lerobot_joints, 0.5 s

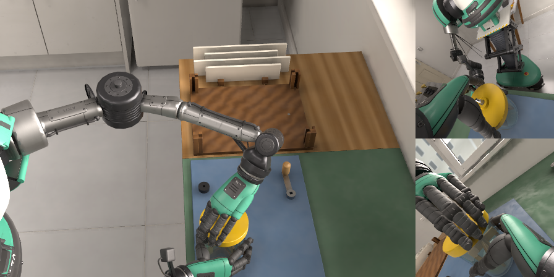R joints 45 20 -68 97 -26 -35 150, 549 140 72, 32 91 -25, 94 -33 -1, 96, tips 14 -13 122, 21 105 124, 4 98 126, -13 99 122, -27 102 103. L joints 102 27 -96 55 130 -102 -110, 543 145 140, -4 -1 -100, 78 63 -4, 96, tips 14 18 120, 22 -108 124, 5 -108 125, -12 -104 122, -28 -102 104. Torso joints 193. Base. Camera 469 -512 1146, 4 67 -74, 100 -7 -1
{"right_j1.pos": 45.1, "right_j2.pos": 20.3, "right_j3.pos": -68.2, "right_j4.pos": 97.2, "right_j5.pos": -26.4, "right_j6.pos": -35.1, "right_j7.pos": 149.8, "right_grip.pos": 100, "right_thumb_x.pos": 14.0, "right_thumb_y.pos": -13.1, "right_thumb_z.pos": 122.4, "right_index_x.pos": 20.7, "right_index_y.pos": 105.0, "right_index_z.pos": 124.5, "right_middle_x.pos": 4.2, "right_middle_y.pos": 98.4, "right_middle_z.pos": 125.8, "right_ring_x.pos": -12.5, "right_ring_y.pos": 98.8, "right_ring_z.pos": 122.4, "right_little_x.pos": -27.3, "right_little_y.pos": 102.0, "right_little_z.pos": 103.5, "left_j1.pos": 102.0, "left_j2.pos": 27.0, "left_j3.pos": -95.7, "left_j4.pos": 54.8, "left_j5.pos": 129.9, "left_j6.pos": -102.4, "left_j7.pos": -110.2, "left_grip.pos": 100, "left_thumb_x.pos": 14.4, "left_thumb_y.pos": 17.7, "left_thumb_z.pos": 120.3, "left_index_x.pos": 22.4, "left_index_y.pos": -107.7, "left_index_z.pos": 123.5, "left_middle_x.pos": 4.6, "left_middle_y.pos": -108.3, "left_middle_z.pos": 124.7, "left_ring_x.pos": -12.4, "left_ring_y.pos": -104.0, "left_ring_z.pos": 121.5, "left_little_x.pos": -27.8, "left_little_y.pos": -101.8, "left_little_z.pos": 103.7, "t1.pos": 193.2, "forward.pos": 0.0, "left.pos": 0.0, "turn_left.pos": 0.0}

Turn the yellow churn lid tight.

{"right_j1.pos": 45.2, "right_j2.pos": 20.4, "right_j3.pos": -68.4, "right_j4.pos": 97.2, "right_j5.pos": -26.1, "right_j6.pos": -35.2, "right_j7.pos": 149.6, "right_grip.pos": 88, "right_thumb_x.pos": 13.5, "right_thumb_y.pos": 20.2, "right_thumb_z.pos": 126.9, "right_index_x.pos": 19.8, "right_index_y.pos": 86.0, "right_index_z.pos": 128.6, "right_middle_x.pos": 4.2, "right_middle_y.pos": 86.4, "right_middle_z.pos": 125.8, "right_ring_x.pos": -12.4, "right_ring_y.pos": 91.9, "right_ring_z.pos": 123.3, "right_little_x.pos": -27.4, "right_little_y.pos": 97.7, "right_little_z.pos": 105.8, "left_j1.pos": 106.0, "left_j2.pos": 51.3, "left_j3.pos": -99.6, "left_j4.pos": 88.9, "left_j5.pos": 126.5, "left_j6.pos": -58.6, "left_j7.pos": -53.7, "left_grip.pos": 100, "left_thumb_x.pos": 14.9, "left_thumb_y.pos": 23.0, "left_thumb_z.pos": 116.8, "left_index_x.pos": 21.5, "left_index_y.pos": -117.4, "left_index_z.pos": 117.3, "left_middle_x.pos": 4.1, "left_middle_y.pos": -117.2, "left_middle_z.pos": 118.9, "left_ring_x.pos": -12.4, "left_ring_y.pos": -117.0, "left_ring_z.pos": 115.6, "left_little_x.pos": -27.8, "left_little_y.pos": -114.7, "left_little_z.pos": 94.6, "t1.pos": 193.3, "forward.pos": -0.1, "left.pos": 0.1, "turn_left.pos": 0.0}
